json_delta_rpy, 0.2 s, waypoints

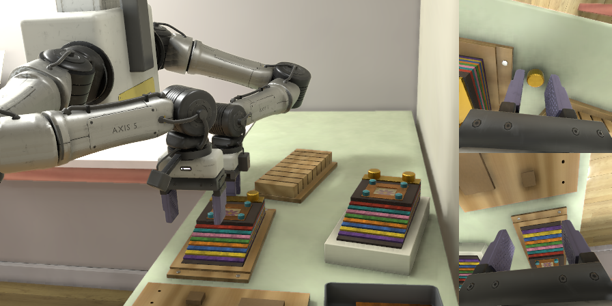R 327 -373 145, 0 0 -100, -100 0 0, 70. L 289 -2 30, 0 0 -100, -1 100 0, 33. Base. Camera 610 -1207 524, -24 92 -30, 97 23 -6

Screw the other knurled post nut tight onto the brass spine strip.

{"right": {"position": {"x": -0.2, "y": -0.1, "z": 0.1}}, "left": {"position": {"x": -0.7, "y": -0.7, "z": -10.0}}}
